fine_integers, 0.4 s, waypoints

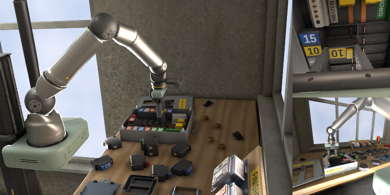R 435 329 72, 0 0 -100, 0 -100 0, 49. Camera 779 -1079 703, -26 90 -36, 97 25 -7
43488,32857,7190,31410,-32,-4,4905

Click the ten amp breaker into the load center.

43489,32857,7490,31408,-53,-34,6405
